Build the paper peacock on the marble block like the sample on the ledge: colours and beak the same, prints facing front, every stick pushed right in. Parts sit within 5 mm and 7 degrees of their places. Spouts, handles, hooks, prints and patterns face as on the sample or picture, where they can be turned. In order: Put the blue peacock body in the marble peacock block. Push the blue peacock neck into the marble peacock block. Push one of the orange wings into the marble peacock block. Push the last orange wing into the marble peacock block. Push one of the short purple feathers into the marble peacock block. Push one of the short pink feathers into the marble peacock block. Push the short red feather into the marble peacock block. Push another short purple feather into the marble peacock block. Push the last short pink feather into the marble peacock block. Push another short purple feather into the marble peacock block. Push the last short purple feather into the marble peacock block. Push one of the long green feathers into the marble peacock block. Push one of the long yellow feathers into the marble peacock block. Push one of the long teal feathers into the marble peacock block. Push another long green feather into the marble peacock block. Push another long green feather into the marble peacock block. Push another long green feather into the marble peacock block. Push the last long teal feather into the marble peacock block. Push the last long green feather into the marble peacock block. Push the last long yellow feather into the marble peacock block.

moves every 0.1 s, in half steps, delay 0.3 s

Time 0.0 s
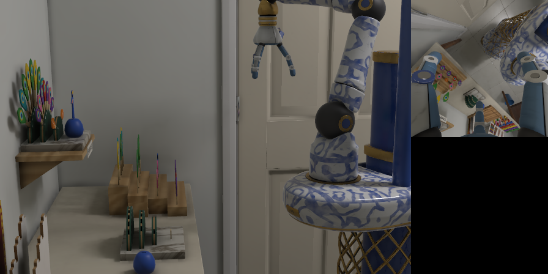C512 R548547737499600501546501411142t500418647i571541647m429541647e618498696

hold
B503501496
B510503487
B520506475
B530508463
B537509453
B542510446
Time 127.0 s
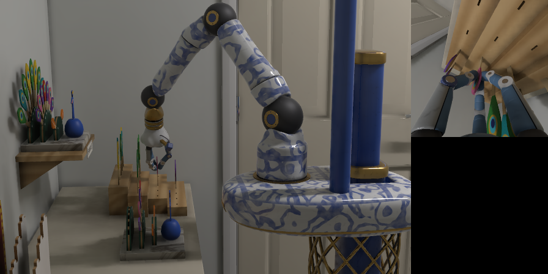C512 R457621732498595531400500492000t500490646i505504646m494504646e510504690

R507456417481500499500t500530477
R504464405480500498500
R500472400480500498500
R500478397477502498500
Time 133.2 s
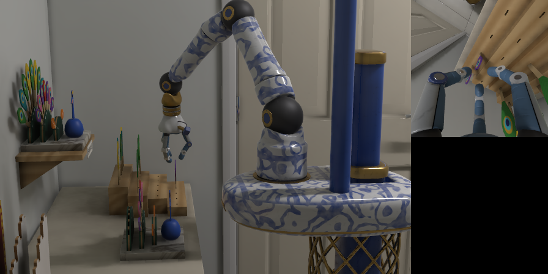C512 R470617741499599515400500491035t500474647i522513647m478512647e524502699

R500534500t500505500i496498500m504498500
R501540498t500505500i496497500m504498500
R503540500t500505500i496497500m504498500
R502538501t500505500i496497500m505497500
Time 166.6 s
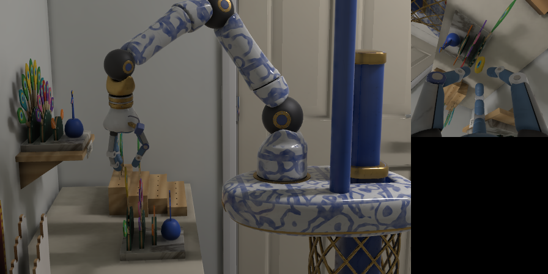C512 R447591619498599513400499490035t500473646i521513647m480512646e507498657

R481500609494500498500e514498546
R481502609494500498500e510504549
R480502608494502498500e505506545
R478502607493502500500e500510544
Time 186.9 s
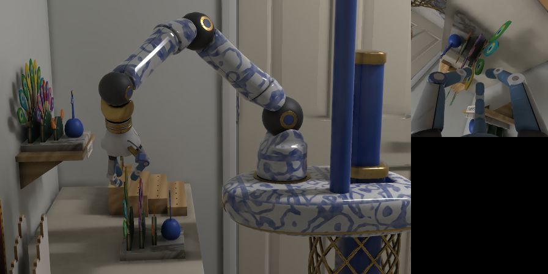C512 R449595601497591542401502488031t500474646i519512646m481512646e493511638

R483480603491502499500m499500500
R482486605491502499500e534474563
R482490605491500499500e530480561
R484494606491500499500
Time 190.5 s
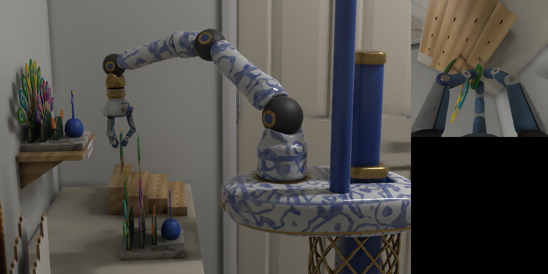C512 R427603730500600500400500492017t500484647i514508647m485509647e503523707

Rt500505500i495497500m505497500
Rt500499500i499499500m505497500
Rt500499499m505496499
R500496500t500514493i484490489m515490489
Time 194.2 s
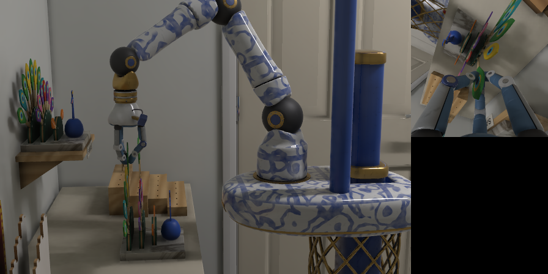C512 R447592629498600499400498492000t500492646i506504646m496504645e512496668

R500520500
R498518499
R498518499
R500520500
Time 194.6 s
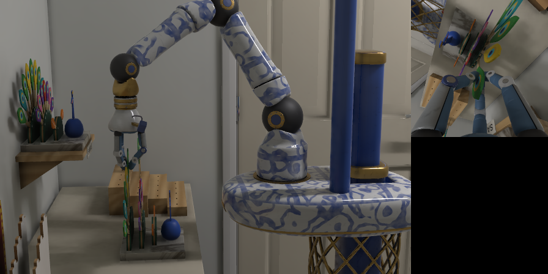C512 R447596629498600499400498493000t500492646i506504646m496504645e510497669

R499522502t500530477
R499522502
R500520500
R500518500
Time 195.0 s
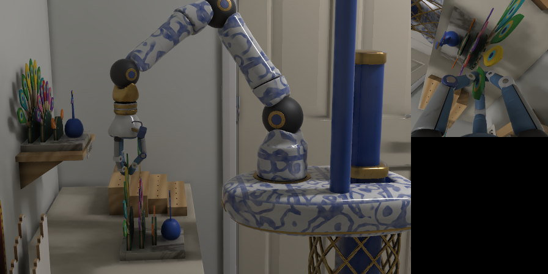C512 R447599629498600499400498493000t500492645i506504646m496504645e509498669

R500512500
hold
Ri464478462
hold
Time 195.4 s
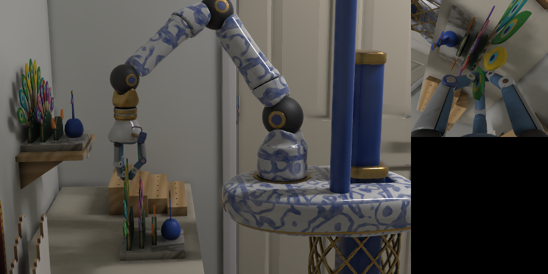C512 R447602629498600499400498493000t500492645i506504646m496504645e507499669

Rt500524484i471482473m527482474
R500504500t500509496i489493493m511493493e495504507
R499500502t500499500i500500501m499500500
R497498500t500499500i501500500m499500500
R497496500t500499499i501500499m499500499
R499480502t500499499i501501499m499500499
R500462500t500495499i505503499m495503499
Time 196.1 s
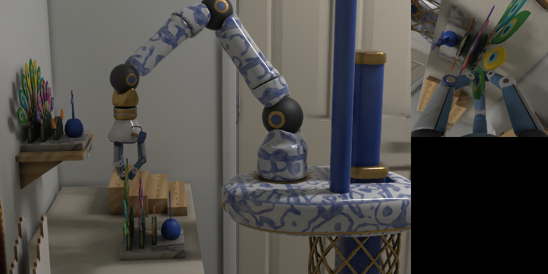C512 R447602629498600499400498493002t500490646i507505647m495505646e507499669

R500448500t500487500i510505500m489505500
R499444504t500484501i513506501m485507501
R502450518t500490501
R501460537m493503501
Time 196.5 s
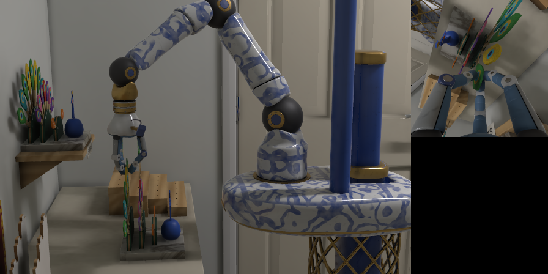C512 R447597629498600499400498493008t500486645i510507646m492507645e509498669

R495470565503500500500t500501500
R494480589t500501500e524494525
R493488600506500499500e519496528
R495496604506500499500e516498526
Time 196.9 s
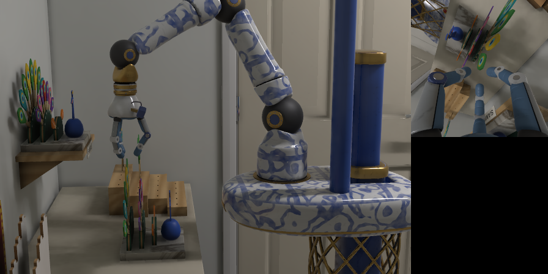C512 R447586635498600499400497493034t500474647i521512647m479513646e515495669

R493504603507500500500e511500523
R493510603510500500500e505504523
R494512601510500500500
R494514601510500500500
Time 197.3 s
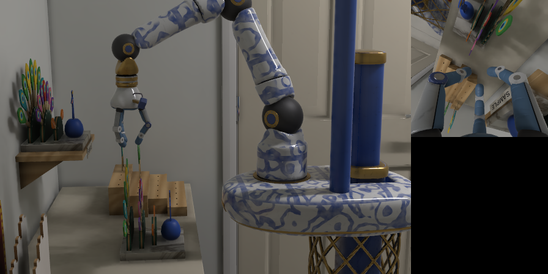C512 R445584657498600502400498493034t500475647i521512647m479513646e520493675

R494516601510498500500
R494516601510500500500
R493516603510500500500
R493516603510500500500e495518535
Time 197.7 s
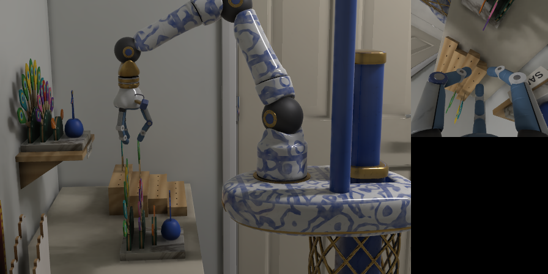C512 R444587679498600509400499493034t500475647i521512647m479513646e520495680

R493516600510500500500e493520537
R492512602510500503500e493518534
R492510602510498503500e492520531
R493508600510498500500e491522533
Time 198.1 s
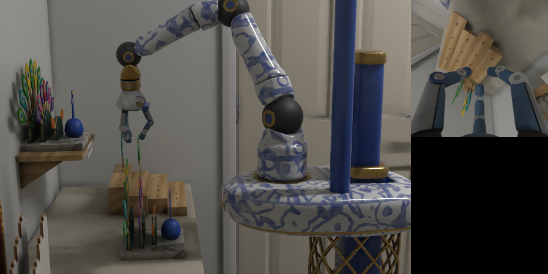C512 R443591702499599515400500493034t500475647i521512647m479513646e519498687

R492506597510500500500
R492504590509500501500
R494504567
R497504542504500501500
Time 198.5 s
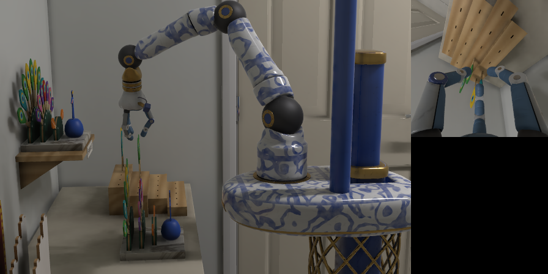C512 R441593725498598522400500492034t500475647i521512647m479513646e517503695

R499502519
hold
hold
hold
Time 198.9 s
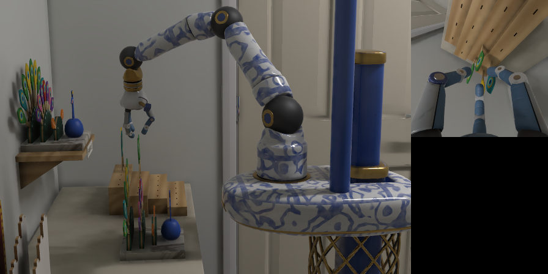C512 R440594738498597525400500492034t500475647i521512647m479513646e515507700

hold
R497514500t500505500i495497500m504498500
R499530502
R499542502t500505500i495497500m504497500
R500546500t500505500i495497499m504497500
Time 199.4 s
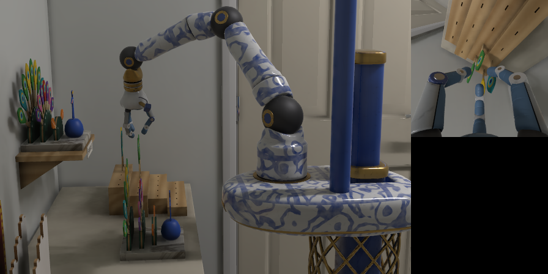C512 R440594738498597526400500492034t500475647i521512647m479513646e515507700

R500548500t500505500i495497499m504497500
R502544501t500505500i495497500m504498500
R503536500t500505500i496498500m504498500
R503524500t500505500i496498500m504498500e499510512
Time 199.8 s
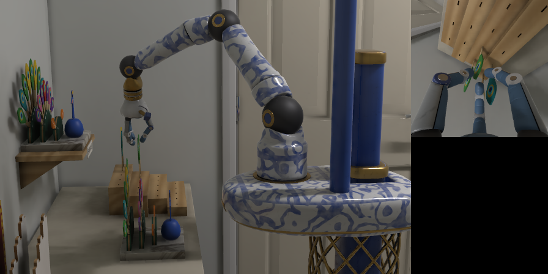C512 R440602738498597526400500492023t500480647i516509647m483510647e513510702

R503512500t500505500i495497500m504498500e501506508
Rt500505500m504497500
Rt500500499i496497500m505497500
Rt500499500i500500499m505497500
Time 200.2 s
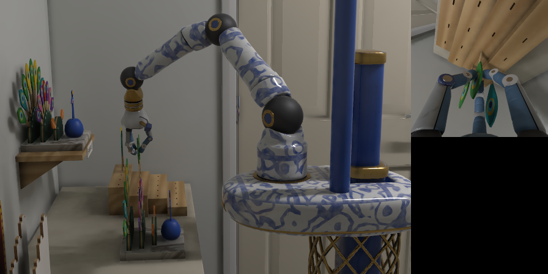C512 R440610738498597526400500492012t500486647i511507647m487508647e511512704

R502500501m505497499
R502496501i499499499
R500482500t500514493i483490490m515491490
R501468498t500526483i469482475m527484475
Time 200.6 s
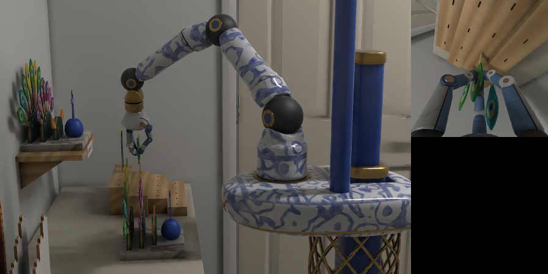C512 R440611738498597526400500492005t500487647i508505647m492505647e511512704

R501460496497500500500t500533475i463478461m536479461
R502458487496500499500t500531476i465479462m535480462
R503458461491500499500t500530478i465480463
R504458432486500500500
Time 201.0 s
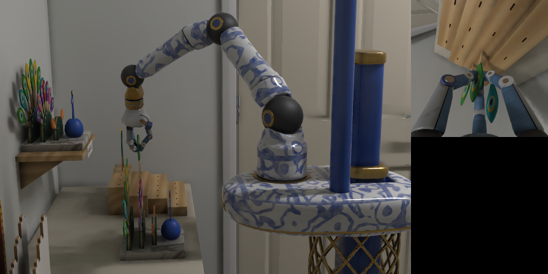C512 R441607738498597526400500492000t500489646i505503645m495503646e513511703

R508468413484500498500
R511478402481500499500e517478480
R511486395481500499500e517482483
R512492393480500498500
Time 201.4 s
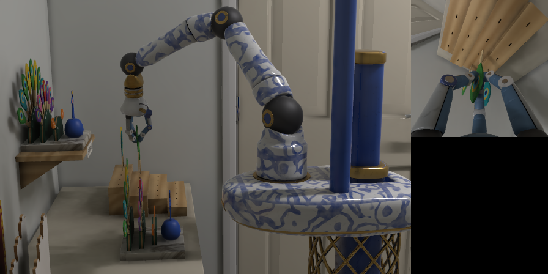C512 R441598730498598520400499492000t500490645i504503645m495503645e516506699

R510498392480500498500
R506500394478500499500
R506500394477500498500
R506500394475500497500
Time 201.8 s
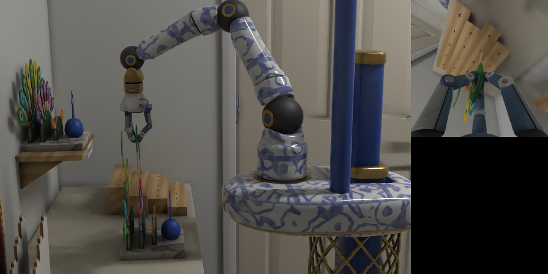C512 R444595707499600507400499491000t500490645i504503645m495503645e519502695

R505502393474500499500e497502500
R502504394474502499500e494506505
R501508398474502499500e488508506
R500514410477500498500e484510508
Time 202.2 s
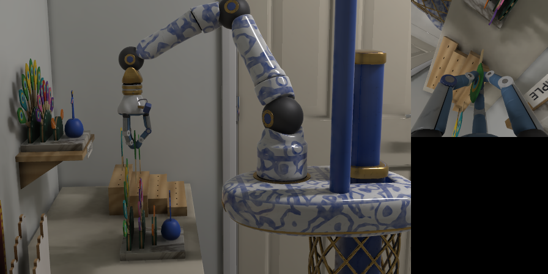C512 R445595684500600491400499492000t500490645i504503645m495503645e520499691

R500520434484500498500
R501522461
R500514483496500502500
hold
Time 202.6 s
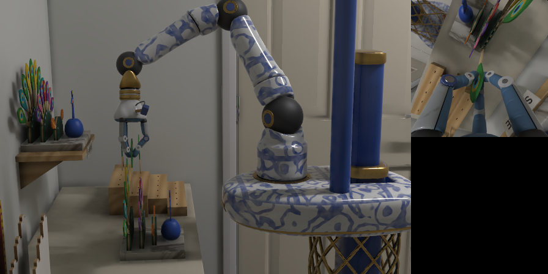C512 R445596662500597474400498493000t500490645i504503645m495503645e517501691

hold
R500504497499498502500
R500510493500496503500
R501514491502494504500
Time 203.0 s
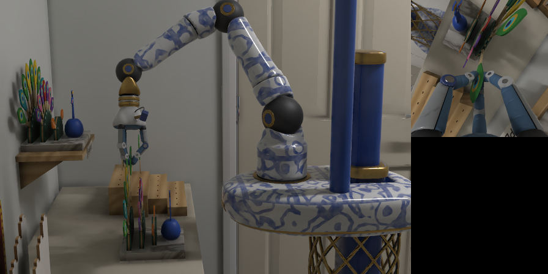C512 R445599656500596471400497492000t500490645i504503645m495503645e515502692

R501516488
R501518488
R500516490
R500516490
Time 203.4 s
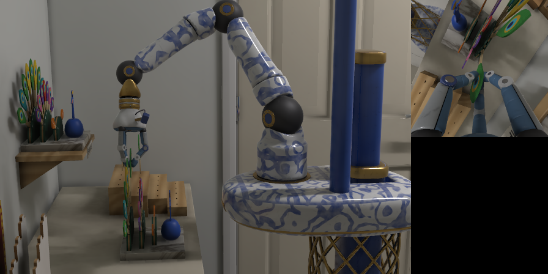C512 R445601655499596471401496490000t500490645i504503645m495503645e515502692

R501518488
R502520487
R502520487
R501518488
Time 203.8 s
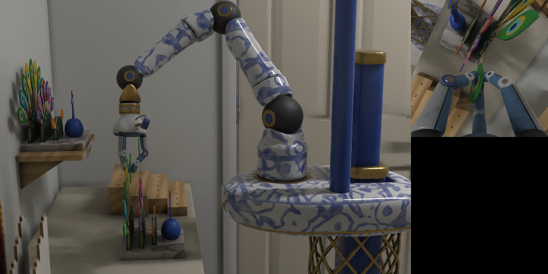C512 R445604653499596471401495489000t500490645i504503645m495503645e513503692

R500516490
R500510493
Rm535480463
hold
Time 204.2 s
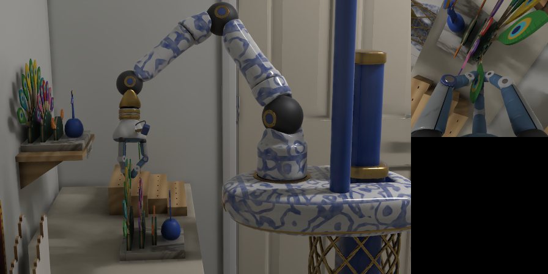C512 R445608651499596471401495489000t500490645i504503645m495503645e511504691

hold
R500502497t500516491i480488485m520488485
R500500497t500499500i499500500m501500500
R498498499i501500500m499500500
R496496502t500499500i501501500m499501500
R496482512t500499499i501500499m499500499
R498464523t500499499i501501499m499501499
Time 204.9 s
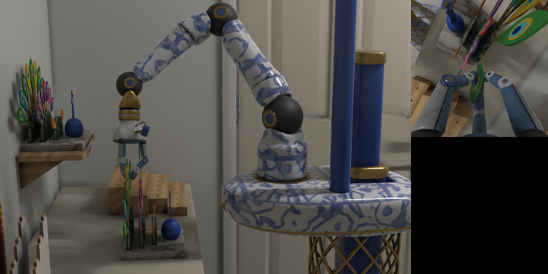C512 R445608651499596471401495489000t500489646i505504645m494503646e511504691

R498444538t500491500i509505500m491505500
R496432551t500484500i514507501m487508500e536486511
R491436572502500501500t500486501i513507501
R485448587504500501500t500494501i509505501m492505501
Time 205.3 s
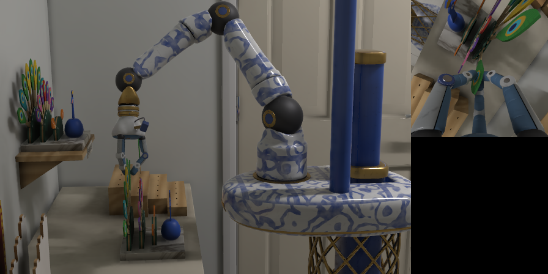C512 R445604653499596471401495489005t500487646i507505645m492504646e513503691

R479466598510500500500t500501501
R476480603516500499500
R474490606518500498500i501500500m499501500
R474496606522502501500e483520517
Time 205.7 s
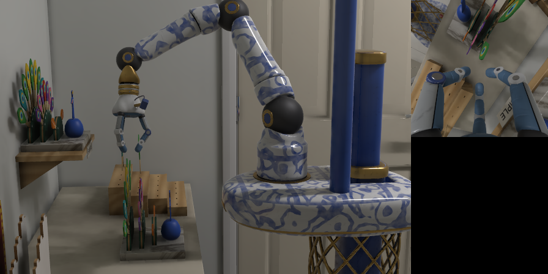C512 R443591668498596473401495489033t500472646i520512646m480511646e519501694

R474500606526502501500
R472502605529502501500
R472502602533502502500
R472502605536502501500
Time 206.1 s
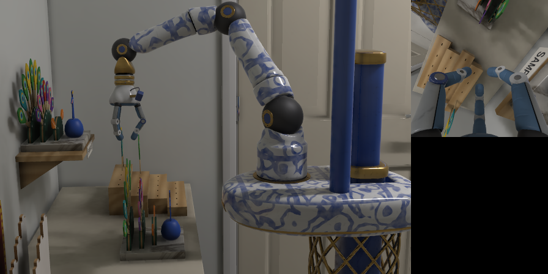C512 R437588691498599485401496489034t500475647i521513646m478513647e517504697

R472502605536502501500
R470502604536502501500
R472502602533502502500e473526508
R475502595530502502500e473528510
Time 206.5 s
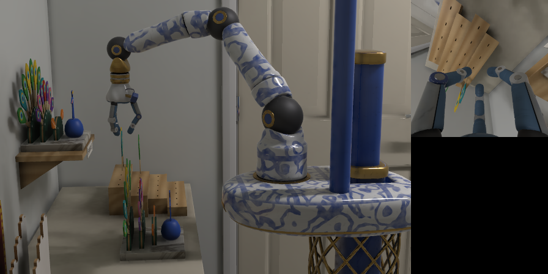C512 R432588715498600507400498490034t500475647i522512646m478513646e512508698

R481502572523500502500
R485502546514500500500
R492502521
R497502508503500502500
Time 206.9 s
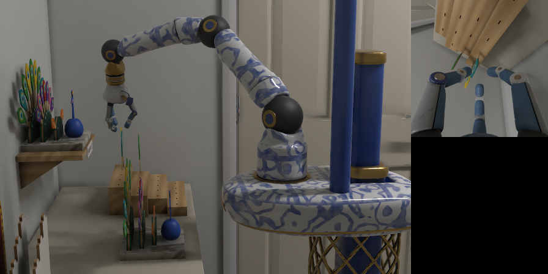C512 R426588738498596529400500492034t500475647i522512646m478513646e505514700

hold
hold
R503516502t500503500i498499500m502499500
R506532502t500506500i496498500m504498500
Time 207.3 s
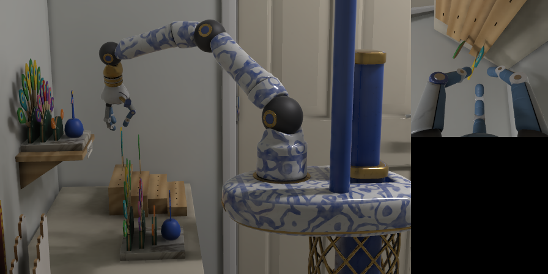C512 R424589744497594535400500492034t500475647i522512646m478513646e503516700

R506542502
R504546501t500506500i496498500m504497500
R504550501t500506500i496498500m504497500
R503548502t500506500i496498500m504497500
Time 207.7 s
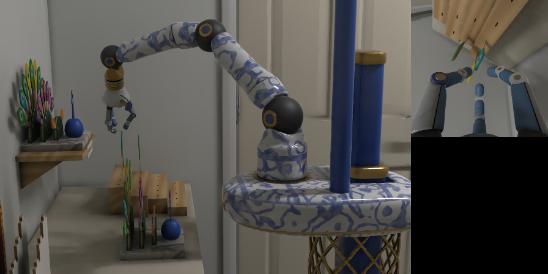C512 R425592744497593535400500492031t500477647i520512646m479512646e503516701

R502538501t500506500i496498500m504498500
R501526498t500506500i496497500m504498500
R501512498t500506500i496497500m504498500
R502502501t500506500i496497500m504498500
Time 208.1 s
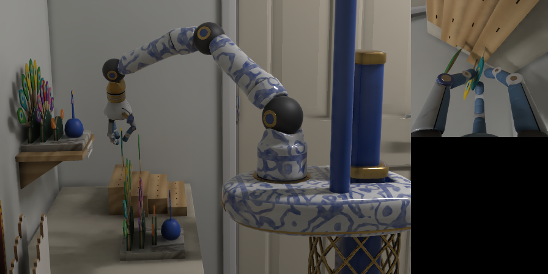C512 R426603745497593536400500492019t500485647i516509646m484509647e502519702

Rt500502500i496497500m504497500
Rt500500499i501500500m505497500
Rm505496500
R501498498i501500499m506496499
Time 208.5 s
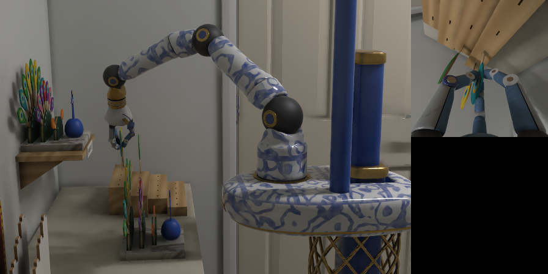C512 R426606744497593535400500492009t500491647i512507647m488507647e502520702

R503484500t500515493i483490490m514491490
R500468500t500527483i469482477m527484476
R502462497t500535473i463478464m533479462e510490500
R503464490496500499500t500533475m532478465
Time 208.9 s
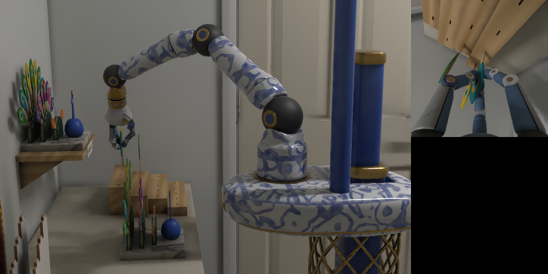C512 R426606744497593535400500492007t500489647i512507647m492505648e502519702

R510468465487500498500t500532476m533479464
R514474439477500498500t500531476i468479466
R521484419471500499500
R523496406467500498500
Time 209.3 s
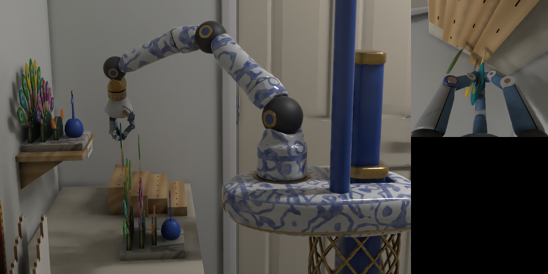C512 R427599744497594534400500492000t500493646i505505644m496505645e504517702

R523506401465500497500
R522514400463500496500e518496513
R523518401462500498500e517500517
R523520401464500499500e516502516
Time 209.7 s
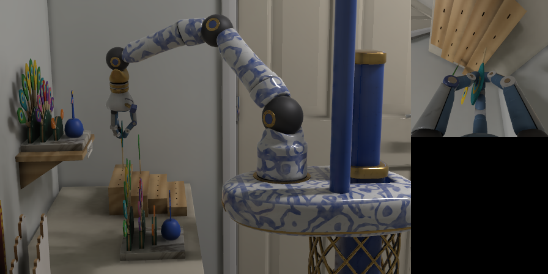C512 R430595727498599516400499492000t500493646i505506644m496505645e509512701

R523520401465500497500
R526522401463500496500
R528524402465500497500
R528524405465502497500
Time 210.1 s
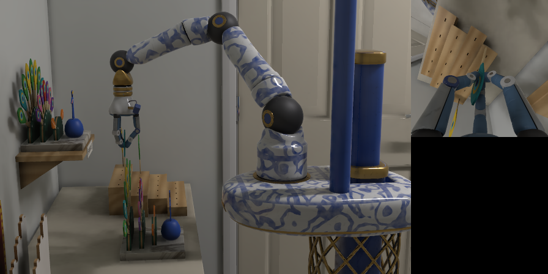C512 R435599705499600490400498492000t500493646i505506644m496505645e513511703

R527524406467502498500
R524524414471500499500e505518523
R516522436483500500500e500516517
R509520460491500499500
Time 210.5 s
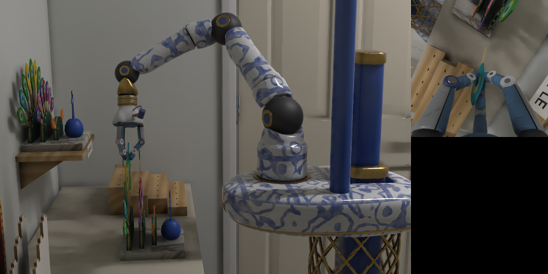C512 R441603683501594466400498493000t500493646i505506644m496505645e515512706

R504512481
R502504494
hold
hold
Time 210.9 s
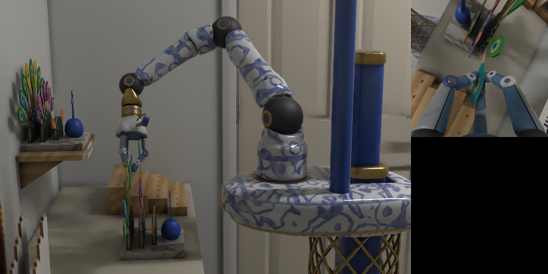C512 R444608668501589454400497493000t500493646i505506644m496505645e515514708

R499506494
R501512488503500500500
R502516484
R500514483
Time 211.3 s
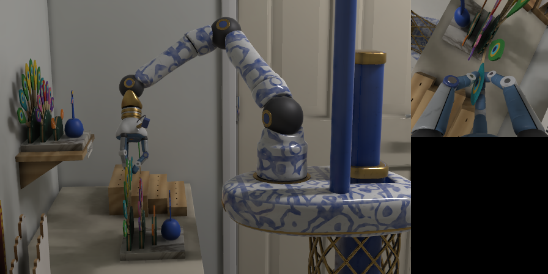C512 R445609668501588453400498493000t500493646i505506644m496505645e515515709

R500512486501500498500
R501512488
R500512486i468479467
R502514484t500531476
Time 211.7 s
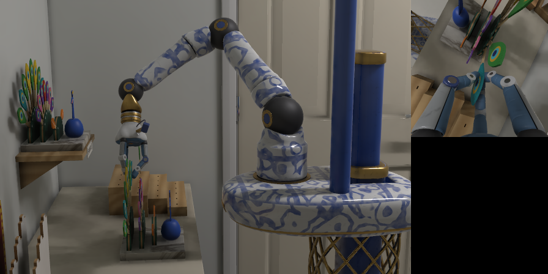C512 R445612664501589454400498493000t500493646i505506644m496505645e513515708

R502514484
R502514484
R500514483
R500512486
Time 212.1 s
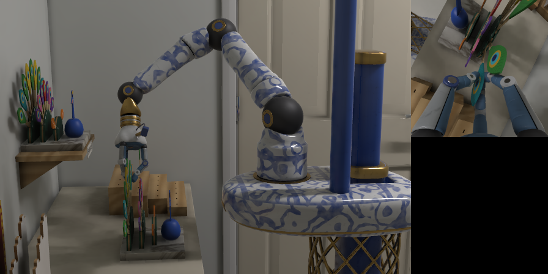C512 R445614662502589455400499493000t500493646i505506644m496505645e511516707

R500508490
R500504493
hold
hold
